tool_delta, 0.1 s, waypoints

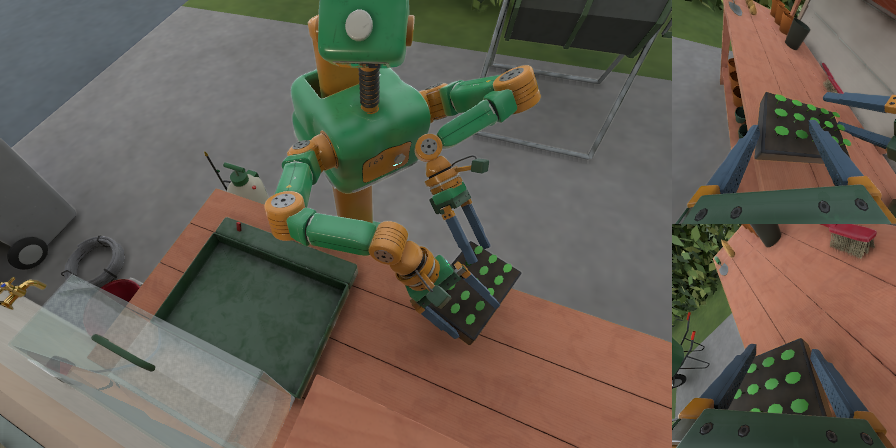R 182 652 202, 65 69 -32, -75 51 -42, 80. L 221 656 339, 39 52 -76, -57 -51 -64, 72. Camera 775, -8 84 54, 100 10 0

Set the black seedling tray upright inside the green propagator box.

R496495499501498502500 L500505501495500500498
